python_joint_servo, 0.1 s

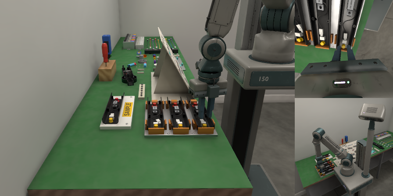R joints 43 40 -12 133 41 11 73, 274 -287 70, 0 -1 -100, -27 96 -1, 19. Torso joints 611. Base. Camera 995 -457 446, -91 -3 -40, -2 100 -1
arm.servo_j([0.742, 0.690, -0.204, 2.315, 0.715, 0.189, 1.267])
arm.gripper.move(0.019)
torso.move(0.611)
base.move(0.000, 0.000, 0.000)

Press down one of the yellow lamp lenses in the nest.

arm.servo_j([0.788, 0.688, -0.166, 2.323, 0.644, 0.167, 1.154])
